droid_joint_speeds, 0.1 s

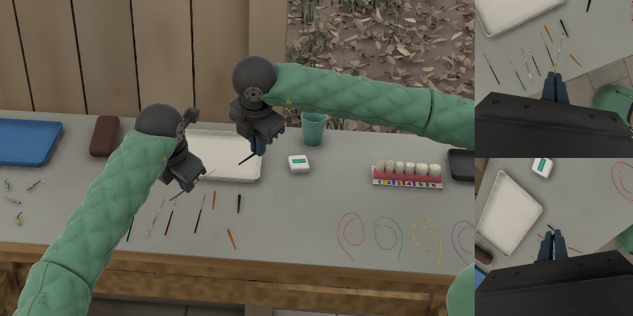R joints 76 60 -67 102 -111 105 129, 802 -461 164, 12 -24 -96, -99 4 -14, 6. L joints 83 6 -77 79 -98 76 -21, 837 -277 158, 11 -40 -91, -99 1 -13, 2. Torso joints 573. Camera 27 538 1069, 51 -62 -59, -77 -64 0

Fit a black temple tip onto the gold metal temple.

[-0.01, -0.06, 0.01, 0.02, -0.01, 0.01, 0.12, 1.00, 0.04, 0.00, 0.00, 0.12, 0.01, 0.04, 0.00, 1.00, 0.001]
